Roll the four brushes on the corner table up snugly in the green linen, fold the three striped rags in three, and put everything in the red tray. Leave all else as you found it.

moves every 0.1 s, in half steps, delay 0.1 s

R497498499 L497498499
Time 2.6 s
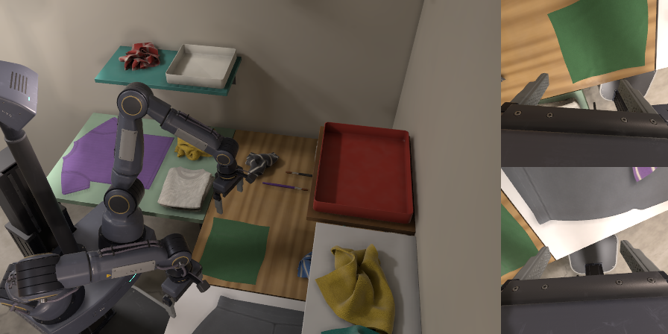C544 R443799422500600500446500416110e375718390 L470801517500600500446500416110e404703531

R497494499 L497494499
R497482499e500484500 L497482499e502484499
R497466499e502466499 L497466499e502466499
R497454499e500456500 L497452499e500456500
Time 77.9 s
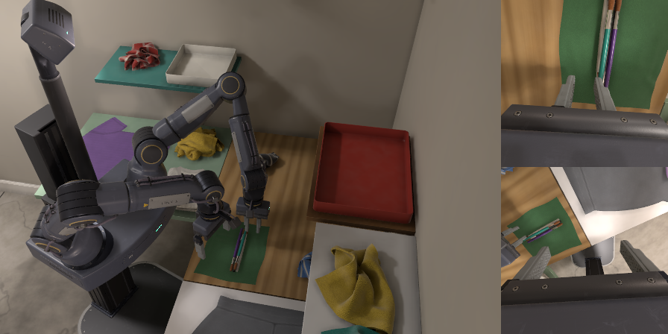C544 R463774454500600500446500416110e395693421 L490832509497599486402500521029e473721573

R484498477500506500500 L498500471500506500500 B500500517
R483498475500508500500 L499498468500506500500 B500500518
R483498473500508500500 L498498466500508500500 B500500519
R482500471500508500500 L497498464500508500500 B500500520
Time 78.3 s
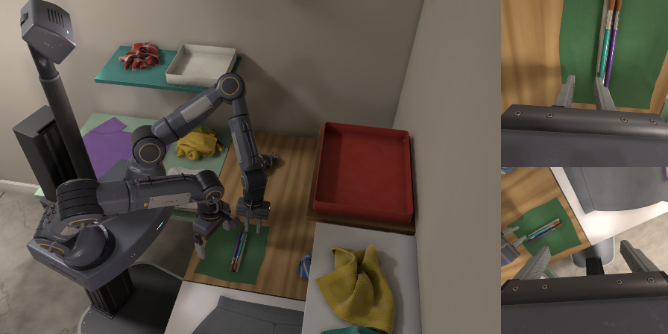C544 R463774454500600500446500416110e396691421 L490832509497599486402500520029e472723574

R481500469500508500500 L498498462499508498500 B500500521
R479498469500508500500 L498498459501510497500 B500500523
R478498467500510500500 L498498459502510499500 B500500524
R480498468499510498500 L498498459500510500500 B500500524
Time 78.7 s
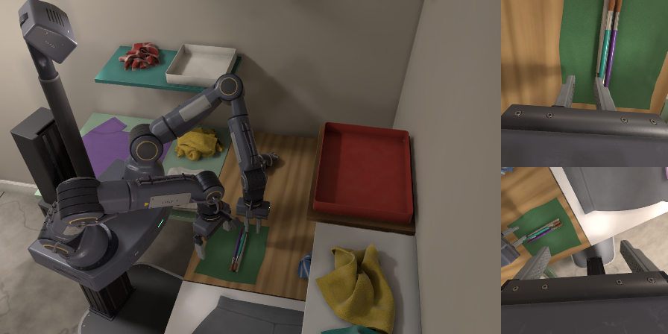C544 R463774453500600500446500416110e397690420 L489832509497599486402500521029e471725575

R480498468499510498500 L499498456500510500500 B500500524
R479498466500510500500 L499500456500510500500e518520472 B500500524
R479500466500510500500 L497498457500510500500e518522475 B500500524
R479500466500510500500 L497498457500510500500e517516474 B500500525
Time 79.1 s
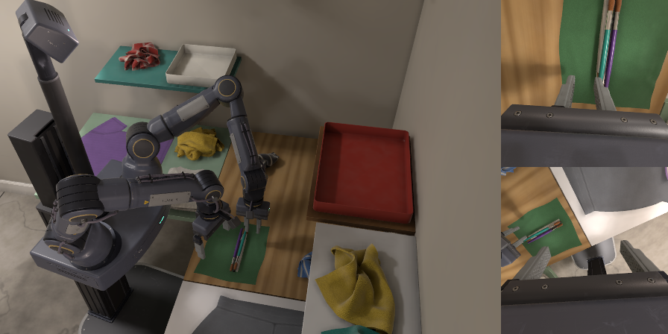C544 R463774453500600500445500416110e397688420 L489832509497599487402500521029e469728576

R479498469500510500500 L498498459500510500500 B500500524
R480498468500510500500 L498500459499508498500 B500500523
R481498469500508500500 L499498461499508498500 B500500522
R481500469500508500500 L498498462500508500500 B500500522
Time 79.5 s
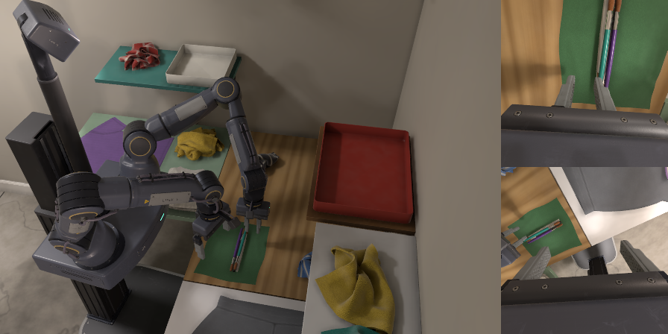C544 R463774453500600500445500416110e398686420 L489832509497599487402500521029e468730578

R481500472500508500500 L499498463500508500500 B500500521
R482500474500508500500 L498498466500508500500 B500500520
R485498476500508500500 L499498468500508500500 B500500518
R487498478500506500500 L498498471500508500500 B500500516
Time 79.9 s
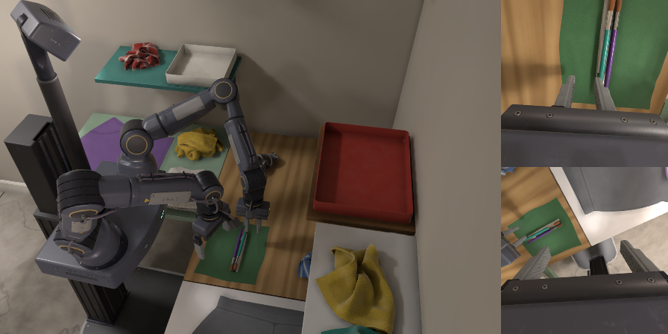C544 R463774453500600500445500416110e398684421 L489832509497599487402500520029e466732578

R488498479500506500500 L499500475500506500500 B500500515
R487498482 L498500478500504500500 B500500513
R489498486500504500500 L499498482499504498500 B500500511
R490498487500504500500 L500498484499504498500 B500500509
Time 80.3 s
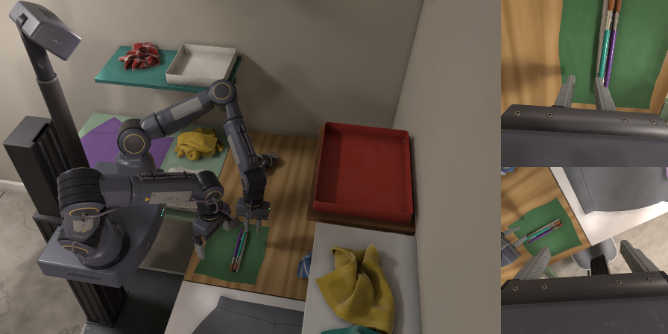C544 R463774453500600500446500416110e399684421 L489832509497599487402500521029e465733578

R494500490 L499498487 B500500508
R496500493500502500500 L499498491 B500500505
B500500503
R496498498
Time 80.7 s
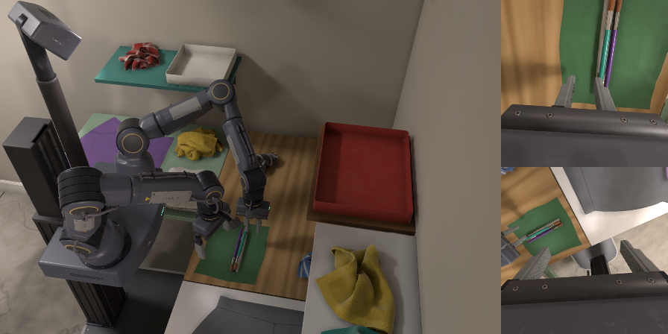C544 R463774453500600500446500416110e399683422 L490832509497599486402500520029e464734579

L497500499500502500500
hold
L497498499500500500500
L498498501
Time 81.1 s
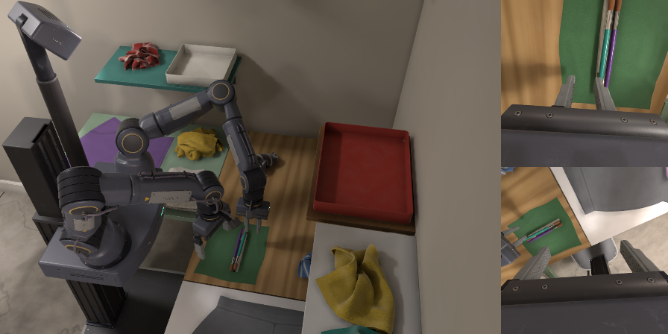C544 R463774453500600500446500416110e399683422 L489832509497599487402500521029e464734579

hold
hold
R502508503500486500494
R506518506500472500487 L501500502502500499500
R510524508502466499500 L502500503
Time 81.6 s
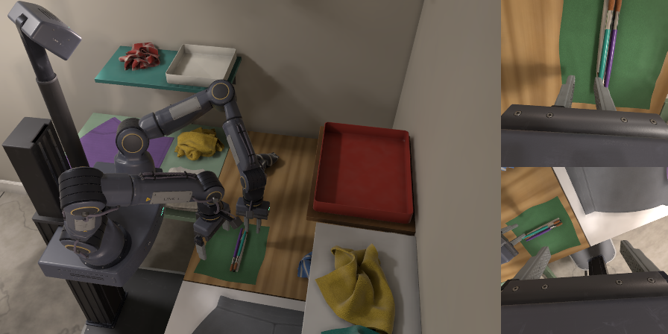C544 R464775454500600500452500412110e399683422 L489832509497599487402500520029e464734579

R511524510501466497482 L502500503503500501500
R509526511501464497500 L500500504504500500500
R511528510500464500493 L500500504
R511530510500466500500 L502500503
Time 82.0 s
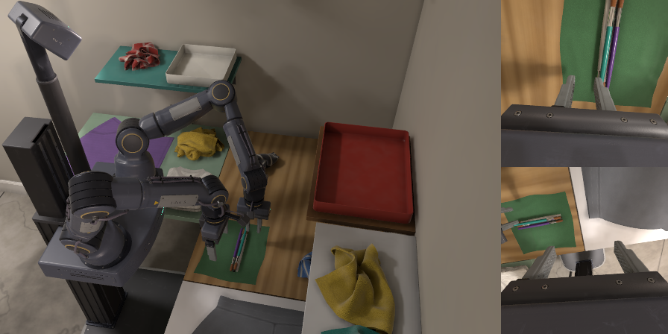C544 R466781456501600501476501403085e404686421 L490832510498599489402500520029e464734578

R513532511501466497494 L502500503502500499500
R512532512501466497500 L502500503503500498500
R512534512500466500494 L502500503
R514534512500466500500 L503500505503500501500
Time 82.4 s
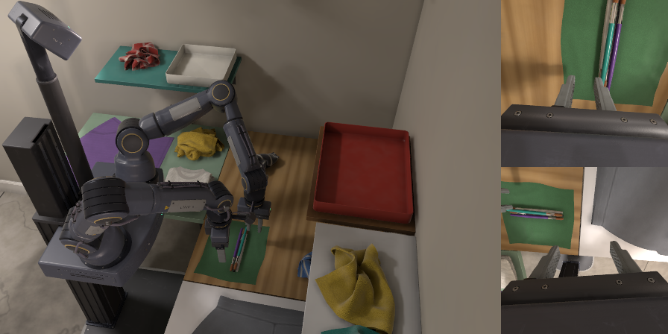C544 R469788458501600501501501400072e411689420 L491832511498600491402500520029e464733577

R514534512502466499493 L503500505503500501500
R514536512502466499500 L502500503
R514538512501466497494 L502500503503500498500
R514536512501466497500 L503502505
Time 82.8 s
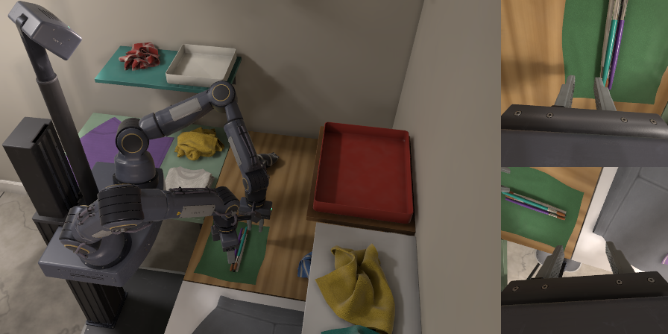C544 R473796461501600502526502404059e418694420 L492833512498600492402500520029e464733577

R516536514502466499494 L504500502502500499500
R516538514500466500500e537538496 L502502503503500501500
R514538515499466498493e536536497 L502502503
R513536513501466497500 L502502503502500499500
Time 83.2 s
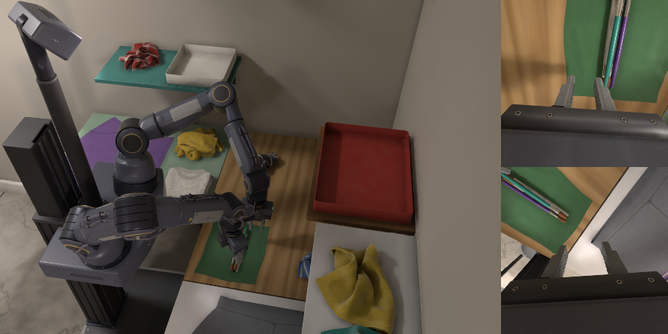C544 R477804464501600503550502413047e426701420 L493834512498600494402500520029e464734576

R514536515502466499494 L504500502503500498500
R514538515502466499500 L504500502
R516536514499468498500 L503502501502500499497
R514538515499470498500 L503504501502500499497
